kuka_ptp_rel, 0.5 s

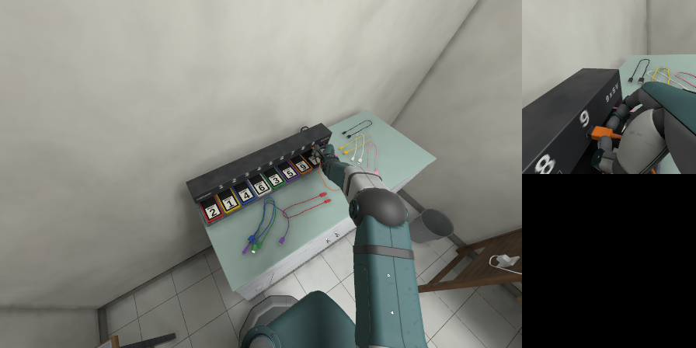R joints -52 68 67 -14 63, 525 660 70, -9 76 -64, 99 12 0, 3, tips 18 34 107, 19 60 108, 7 45 63. Torso joints 863. Base. Head 60 55. Camera -23 235 784, 29 50 -82, 87 -50 0

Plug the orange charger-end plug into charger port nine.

PTP_REL {A1 -0.42, A2 1.32, A3 -2.78, A4 1.53, A5 0.11}
GRIP(0.0)
SET_thumb({thumb_x 0.1, thumb_y -0.1, thumb_z 1.0})
SET_base({forward 0.1, left 0.0, turn_left -0.04})
